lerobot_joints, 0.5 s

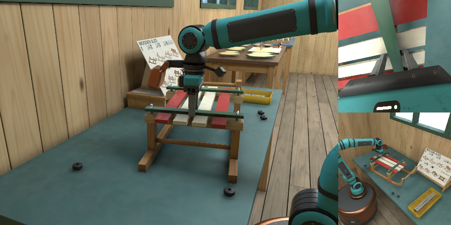R joints 10 -19 121 0 78 -13, 454 -71 180, 0 0 -100, -5 100 0, 48. Camera 275 813 482, 27 -91 -33, -96 -28 0
{"j1.pos": 10.2, "j2.pos": -18.6, "j3.pos": 121.0, "j4.pos": 0.0, "j5.pos": 77.6, "j6.pos": -13.4, "grip.pos": 44}

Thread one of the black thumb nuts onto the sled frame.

{"j1.pos": 7.7, "j2.pos": -20.9, "j3.pos": 118.8, "j4.pos": 0.0, "j5.pos": 82.1, "j6.pos": -16.3, "grip.pos": 44}
